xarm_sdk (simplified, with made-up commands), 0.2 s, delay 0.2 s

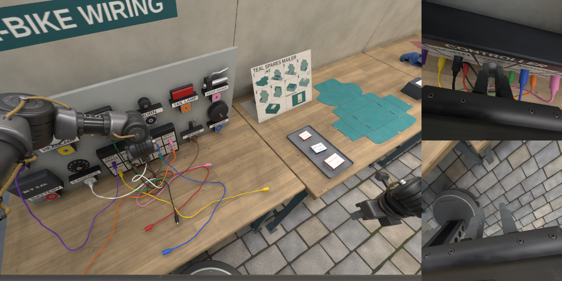R 321 -489 953, 10 1 -100, 10 -99 0, 28. L 593 288 922, 46 29 -84, 48 -88 -4, 13. Base. Head 0 52. Camera 126 0 1595, 62 0 -78, 0 -100 0
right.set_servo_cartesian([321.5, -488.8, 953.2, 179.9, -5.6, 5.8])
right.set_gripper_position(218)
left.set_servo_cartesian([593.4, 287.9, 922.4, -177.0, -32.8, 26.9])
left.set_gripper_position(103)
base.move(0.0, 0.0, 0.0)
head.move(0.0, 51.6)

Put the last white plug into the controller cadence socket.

right.set_servo_cartesian([321.2, -489.3, 953.1, 179.9, -5.7, 5.8])
left.set_servo_cartesian([593.7, 286.9, 921.3, -176.7, -32.5, 26.8])
left.set_gripper_position(218)
base.move(-0.3, 0.0, 0.0)
